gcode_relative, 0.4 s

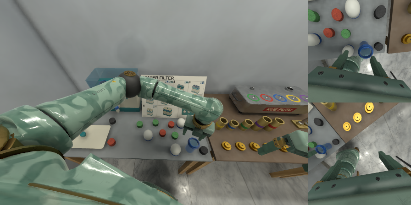R 385 -318 270, 0 0 -100, 0 -100 0, 110. L 413 -51 155, 0 0 -100, 3 -100 0, 66. Base. Head 24 48. Camera 136 31 640, 61 27 -74, 41 -91 0

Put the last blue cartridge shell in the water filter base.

T2 G91 G1 X-4.1 Y-18.9 Z-17.2 A-0.2 B0.5 C0.0 S65.9
